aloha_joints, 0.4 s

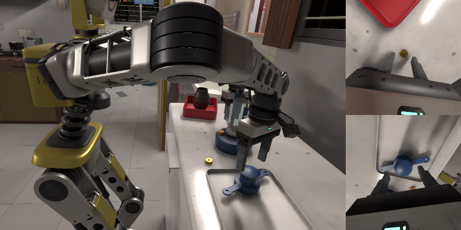R joints 113 40 -125 91 -72 71 104, 487 -226 89, 0 0 -100, -87 -49 0, 76. L joints 98 22 -118 63 -71 72 146, 564 168 43, 0 0 -100, 94 34 0, 44. Torso joints 399. Base. Camera 239 -681 412, 7 92 -40, 100 -6 5
[1.718, 0.379, -2.063, 1.102, -1.233, 1.255, 2.555, 0.40, 1.972, 0.697, -2.176, 1.594, -1.250, 1.240, 1.807, 0.69, 0.399, 0.000, 0.000, 0.000]

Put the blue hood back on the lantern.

[1.718, 0.380, -2.063, 1.102, -1.233, 1.255, 2.555, 0.40, 1.947, 0.697, -2.184, 1.596, -1.268, 1.213, 1.810, 0.69, 0.399, 0.000, 0.000, 0.000]
